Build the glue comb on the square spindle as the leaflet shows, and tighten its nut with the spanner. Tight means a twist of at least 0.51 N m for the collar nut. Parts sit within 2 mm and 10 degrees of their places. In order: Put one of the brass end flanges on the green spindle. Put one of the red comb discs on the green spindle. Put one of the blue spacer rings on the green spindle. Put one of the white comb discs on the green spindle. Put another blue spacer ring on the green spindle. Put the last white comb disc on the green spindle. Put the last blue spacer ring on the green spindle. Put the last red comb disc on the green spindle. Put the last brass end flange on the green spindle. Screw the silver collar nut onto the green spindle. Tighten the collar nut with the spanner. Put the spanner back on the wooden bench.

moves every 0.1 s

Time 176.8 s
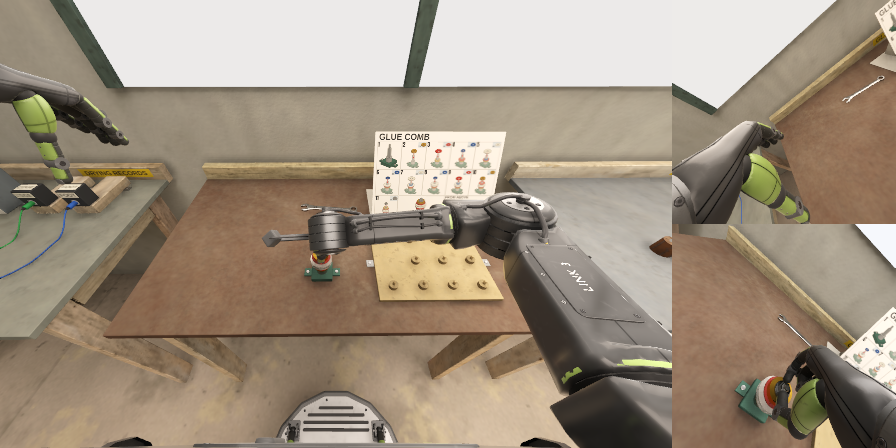C547 R490621338499600500503500600005t518533606i518561608m507545562r490543556l478542551e569566310 L402546334500600500498501400096t515512623i521394624m504394625r487393622l472396602e369545260 E500546

R501500500499555500500e449511504
R501501499499555500500e449501502
R502501499499555500500e452488501
R502501499498555500500e455490498
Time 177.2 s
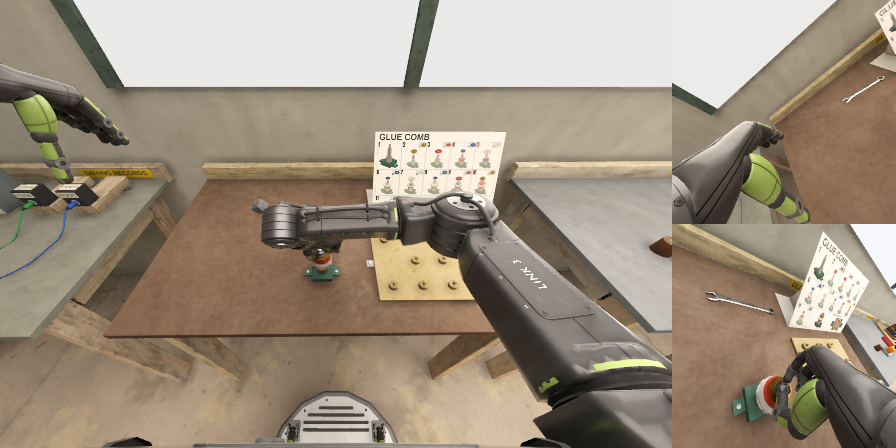C547 R491621339500600500576500566005t518533606i518561607m507545562r490543556l478542551e549566311 L402546334500600500498501400096t515512623i521394624m504394625r487393622l472396602e369545260 E500546

R502501499498555500500e458488496
R502502499499554500500e460482495
R502501498500539500500e471486496
R501501498500517500500
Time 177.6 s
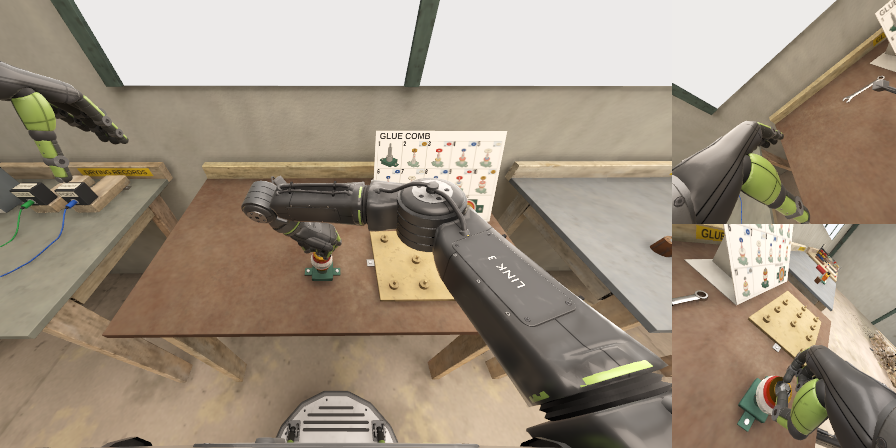C547 R491620339501600501600499506005t518533606i518561607m507545562r490543556l478542551e535559310 L402545334501600500498501400096t515512623i521394624m504394625r487393622l472396602e369544260 E500546

hold
R501501499499500501500
hold
Rt500506498i501494498
Rt500503499i501497499
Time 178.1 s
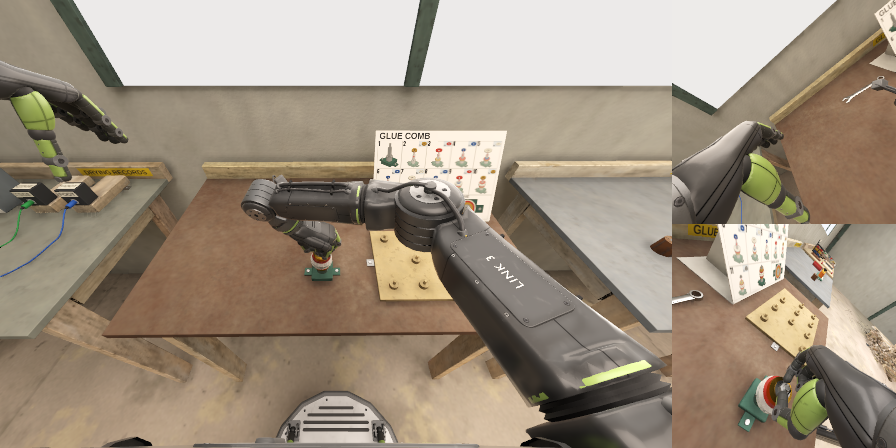C547 R491620339501600500600499505005t518533606i518561607m507545562r490543556l478542551e534559310 L402545334500600501498501400096t515512623i521394624m504394625r487393622l472396602e369544260 E500546

R501502498500497501500t500499500i500501500
R501502498500487501500t500497501i499503500
R501501499499474500500t500495502i499505500e514501502
R501500499500462500500t499493501i499507500m500499504r500499502l500499502e522503504
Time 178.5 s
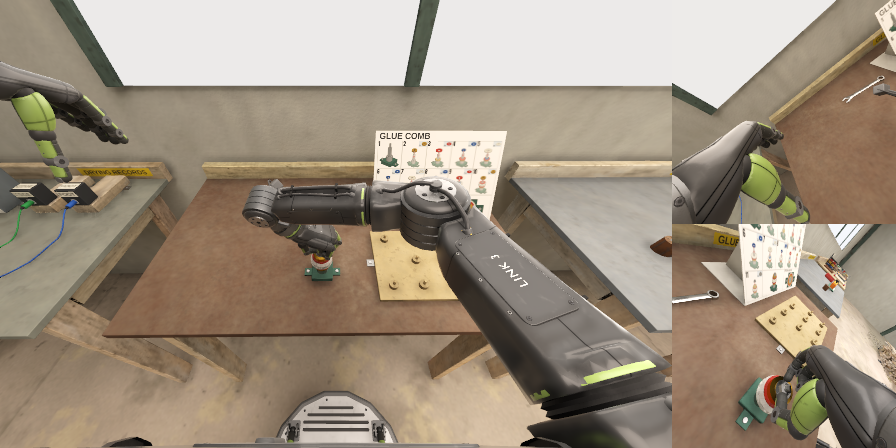C547 R491621338501600500597499524010t518530607i518564607m507545562r490543556l478542551e537559310 L402546334501600500498500400096t515512623i521394624m504394625r487393622l472396602e369545260 E500546

R501499499500453501500i499505500m500499506r500498506l500499503e531503505
R501499498501448500500t499497499m500500506r500499504
R500497499501447500500m499500506r501497504l501498504e538496503
R500498498501448500500m499500505r501498504 Le500503500
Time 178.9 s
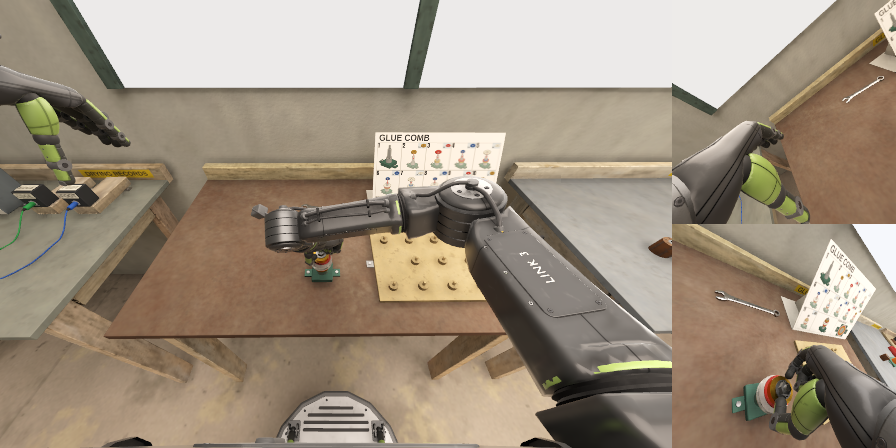C547 R491623338500600500554500584017t517525606i517569607m506544570r490541561l478540555e552560312 L402547334500600500498500400096t515512623i521394624m504394625r487393622l472396602e369545259 E500546

R500498498501448500500m500499504l501499503
R501499498501448500500e544489497
R501497499501448500500m500500502r499500502l500500502 Le500501501
R502498499500447500500m500500501
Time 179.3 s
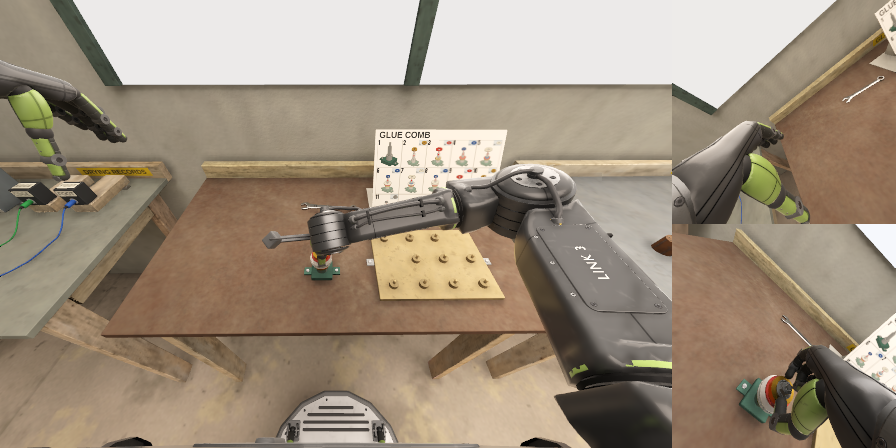C547 R490621338501600500479500598017t517525606i517569607m506543574r490539565l479539558e570554310 L402545334501600500498500400096t515512623i521394624m504394625r487393622l472396602e369544260 E500546

R501497500500448500500r500501501
R502500500500455500500r500501501
R501498500500463501500
R501498500500468501500
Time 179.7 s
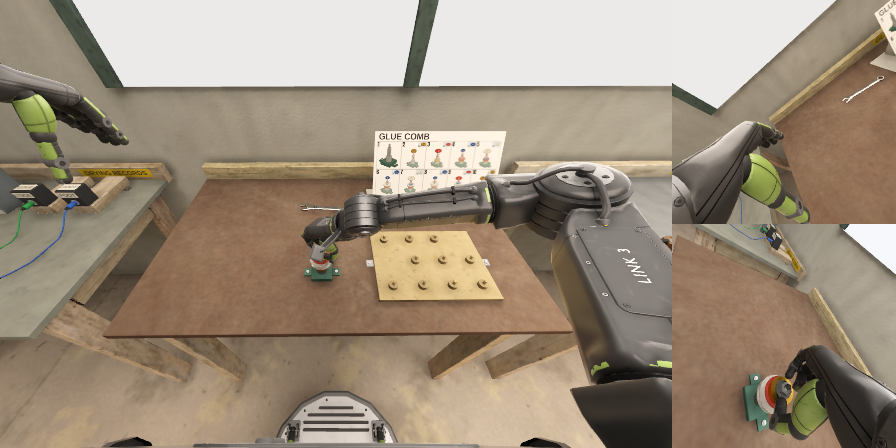C547 R490622337501600500422501563017t517525606i517569607m506543574r490540566l478539559e581551307 L402546334500600500498500400096t515512623i521394624m504394625r487393622l472396602e368545260 E500546

R501498501500470501500
R501499501501470500500
R501499501501470500500e499519501
R501499500501470500500e496535501
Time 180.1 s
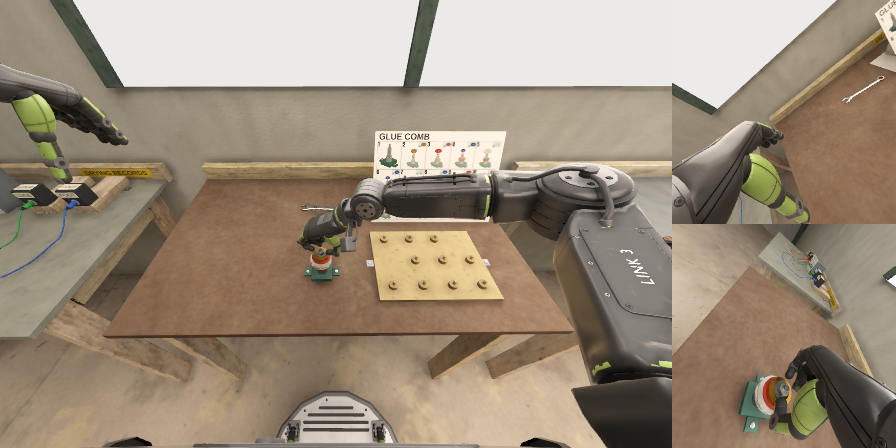C547 R490621338500600500403500523017t517525606i517569607m506543574r490540566l478539559e581553307 L402546334501600500498501400096t515512623i521394624m504394625r487393622l472396602e369545260 E500546

R502499499501465500500e492544500
R502500499500459500500e478538503
R502501498500455499500
R500499499501451499500
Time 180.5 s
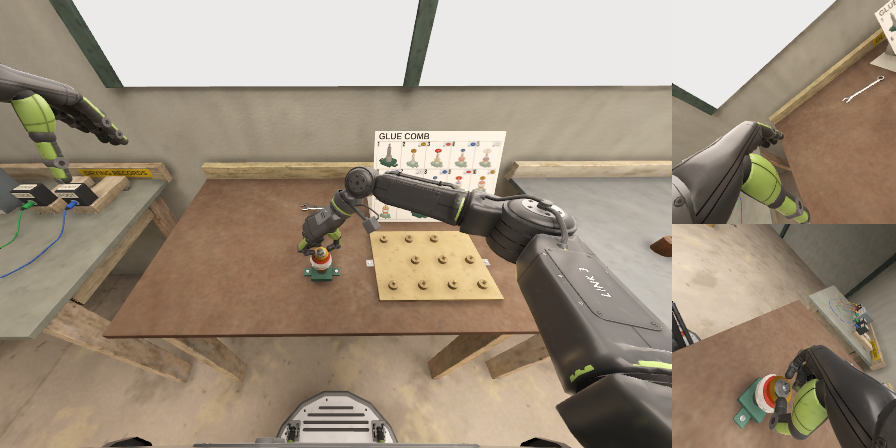C547 R490621338500600499406500465017t517525606i517569607m506543574r490540566l478539559e573567308 L402546334500600500498500400096t515512623i521394624m504394625r487393622l472396602e368545260 E500546

R500500499501448500500
R501500498501447500500e441494507
R502499498501457499500
R502498499501478499500
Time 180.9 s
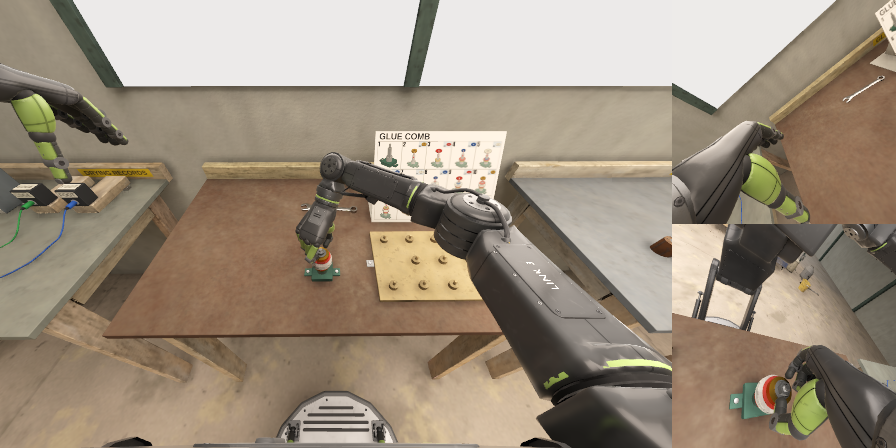C547 R490621338499600499453499412017t517525606i517569607m506543574r490540566l478539559e552566311 L402546334501600500498500400096t515512623i521394624m504394625r487393622l472396602e369545259 E500546

hold
hold
hold
hold
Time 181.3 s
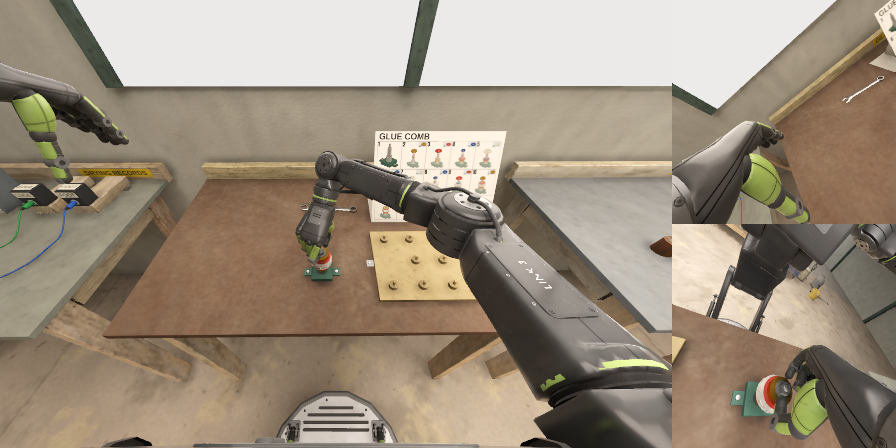C547 R491621338500600500458500409017t517525606i517569607m506543574r490540566l478539559e550566311 L402545334500600501498501400096t515512623i521394624m504394625r487393622l472396602e369545260 E500546

Rt501504500i501496500
Rt501505500i501495500
hold
Ri500495500
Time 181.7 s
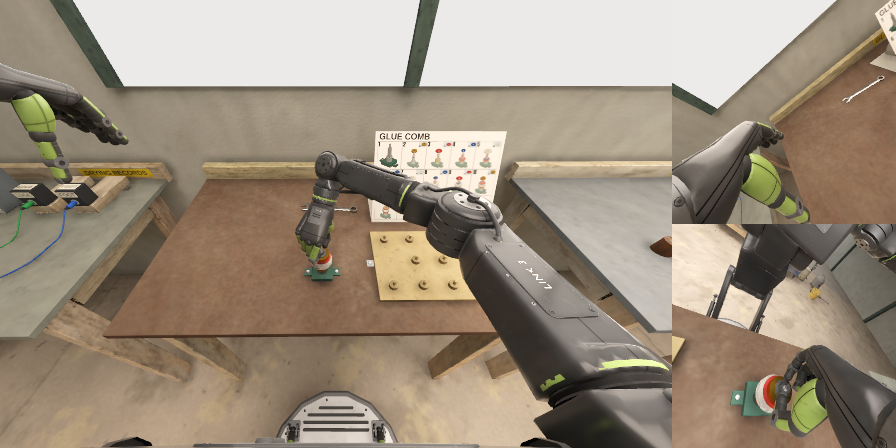C547 R491621338500600500458500409010t518529606i518565607m506543574r490540566l478539559e550566311 L402546334501600500498500400096t515512623i521394624m504394625r487393622l472396602e369545260 E500546

Rt500501500i500495500
Rt500502500i500495500
Rt500503500i500501500
Rt500504500i500501500
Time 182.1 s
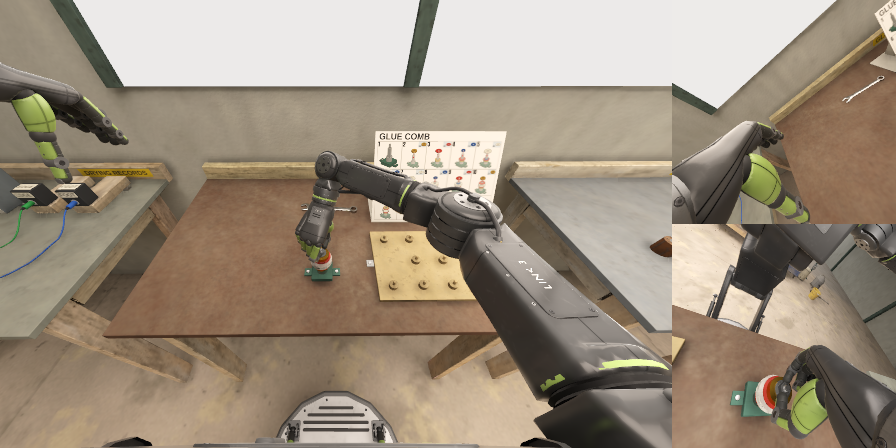C547 R490621338500600500458500409006t518531606i518562608m506543574r490540566l478539559e550566311 L402546334501600501498501400096t515512623i521394624m504394625r487393622l472396602e369545260 E500546

Rt500504500
Rt500499499i500498499
R501499498t500501498i501495498m500500498r500500498l501501499
Rt500504498i501493497m500500497r500500497l501500497
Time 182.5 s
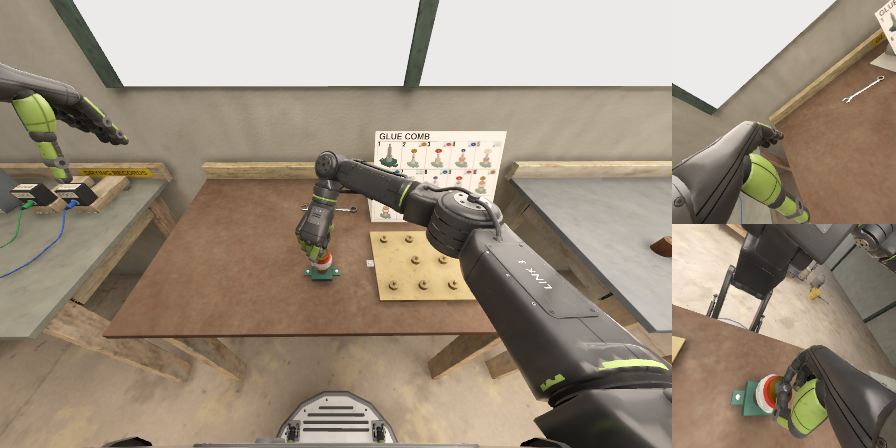C547 R490621338500600500458500409005t518532606i518562608m506543574r490540566l479539559e550566311 L402546334500600500498500400096t515512623i521394624m504394625r487393622l472396602e369545260 E500546

Rt501506498i501493497m500500497r500500497l501500497
R502499499500506500500i501493497m500500497r500500497l501500497
R501499499500516500500t501506498m500500497r500500497e515499501
R502499500500529501500m500500497r500500497l500500498
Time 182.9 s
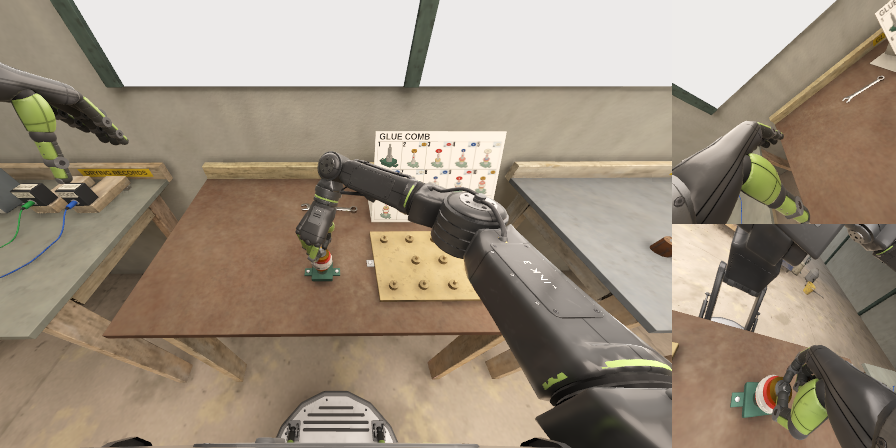C547 R491621338501600500448500414004t518533606i518561608m506543569r490540562l479539555e554566311 L402546334501600500498500400096t515512623i521394624m504394625r487393622l472396602e369545260 E500546

R502499500500541501500m500500497r500500497l500500498
R502499500500546501500e547501494
R501498500500548501500m500500497r500501497l500501498
R501498500500547501500
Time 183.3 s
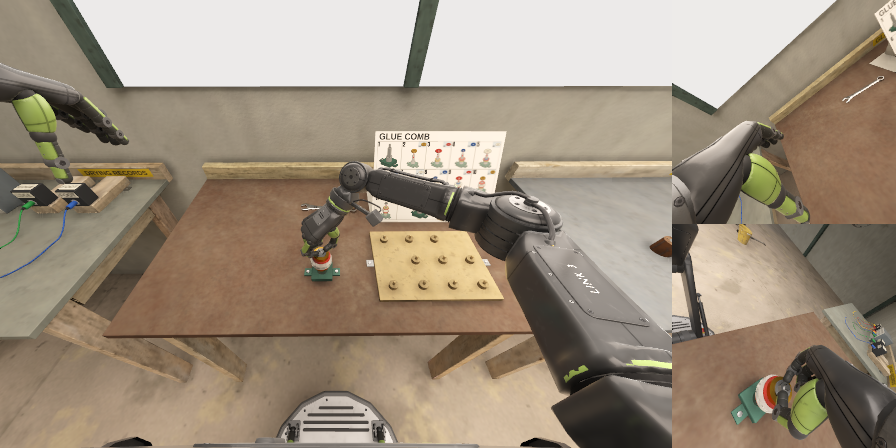C547 R490621338501600500407501463004t518533606i518561608m506543566r490540559l479540553e573566309 L402546334501600500498501400096t515512623i521394624m504394625r487393622l472396602e369545260 E500546

R501498499499546501500e529480494
R501498499499541501500m500501498r500501499l500501499
R500498499500535501500e510475498
R500498499500532501500
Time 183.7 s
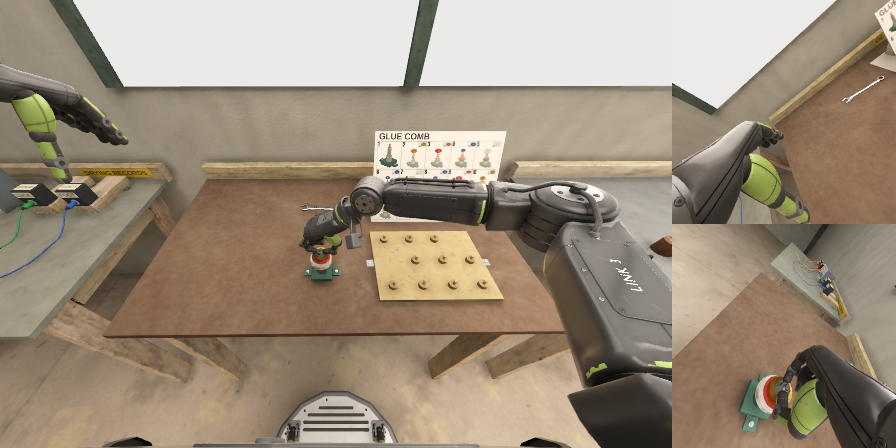C547 R490622338501600500403501524005t518533606i518561608m506544563r490541557l478541551e582557307 L402546334501600500498500400096t515512623i521394624m504394625r487393622l472396602e369545260 E500546

R501499498500533501500m500501499r499501499l500501499e504506498
R501499498500535501500e503530497
R501499498499538501500e495538498
R501499499499543500500
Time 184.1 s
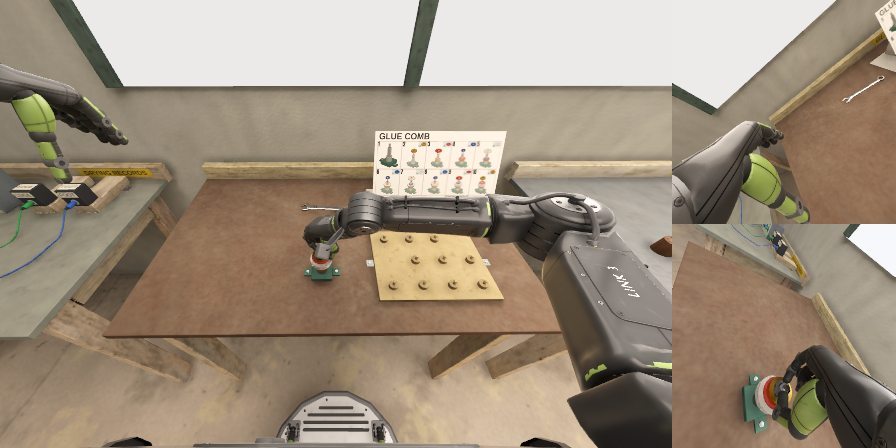C547 R490621338500600500427500568005t517533606i518561608m506545562r490542556l478542551e583564305 L402546334501600500498500400096t515512623i521394624m504394625r487393622l472396602e369545260 E500546

R501500499499547500500
R501500499500548500500
R501500499500542500500
R501499499500524500500
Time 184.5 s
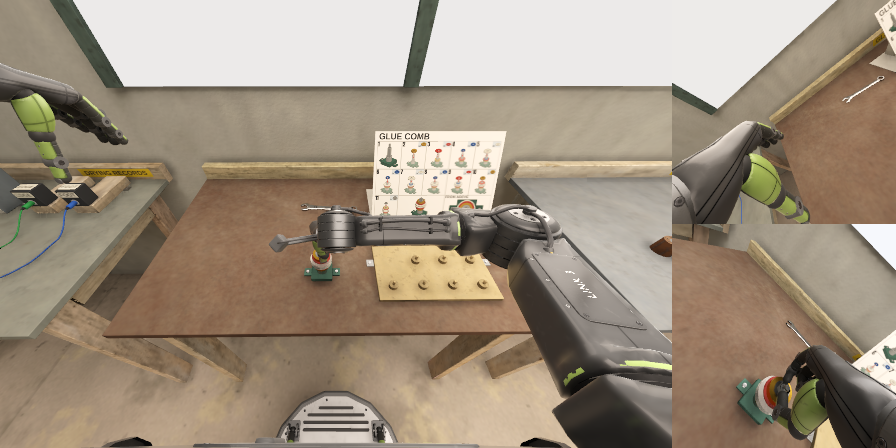C547 R490621338500600500485499599005t517533606i518561608m506545562r490542556l478542551e572571308 L402545334501600501498501400096t515512623i521394624m504394625r487393622l472396602e369545260 E500546

hold
hold
hold
hold
